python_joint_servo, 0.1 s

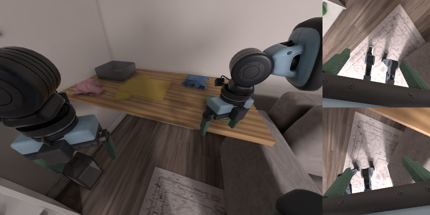R joints 7 131 34 124 119 -70 51, 428 -282 879, 0 0 -100, 0 -100 0, 110. L joints 139 35 -83 120 107 -97 87, 414 117 900, 0 0 -100, 0 -100 0, 110. Torso joints 253. Base. Head -16 38. Camera 241 -25 1166, 76 -21 -62, -27 -96 0
right.servo_j([0.121, 2.285, 0.602, 2.164, 2.078, -1.218, 0.891])
right.gripper.move(0.110)
left.servo_j([2.435, 0.615, -1.440, 2.099, 1.869, -1.700, 1.516])
left.gripper.move(0.110)
torso.move(0.253)
base.move(0.000, 0.000, 0.000)
head.move(-0.275, 0.668)

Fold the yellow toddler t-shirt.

right.servo_j([0.117, 2.288, 0.603, 2.160, 2.079, -1.217, 0.890])
left.servo_j([2.433, 0.617, -1.441, 2.096, 1.867, -1.699, 1.512])
base.move(0.015, 0.010, -0.018)
